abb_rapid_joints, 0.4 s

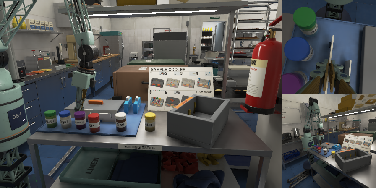R joints 0 39 130 0 27 0, 516 1 922, -28 0 -96, 0 100 0, 3. Torso joints 200. Base. Camera 988 -910 1302, -12 95 -28, 99 12 -2
MoveAbsJ [-0.2,39.4,129.9,-0.1,26.8,0.3], vmax, fine, tool0;
g_MoveTo 2.9;
Set_torso [199.6];
Set_base [0.0,0.0,0.0];

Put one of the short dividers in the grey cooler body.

MoveAbsJ [-1.9,35.6,123.0,-4.1,37.8,-4.2], vmax, fine, tool0;
g_MoveTo 0.0;
Set_base [0.0,0.2,0.0];
